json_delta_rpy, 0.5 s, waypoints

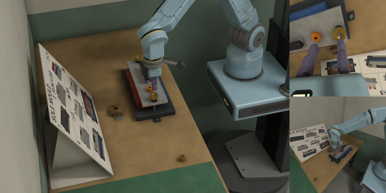R 502 241 123, 1 0 -100, 7 100 0, 39. Base. Camera 808 1521 1106, -16 -77 -62, -97 24 -4

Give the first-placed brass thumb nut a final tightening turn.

{"arm": {"position": {"x": -0.6, "y": 21.5, "z": -25.7}, "rotation": {"roll": -0.1, "pitch": 0.1, "yaw": 12.0}}, "base": {"forward": 0.0, "left": 0.3, "turn_left": 0.0}}
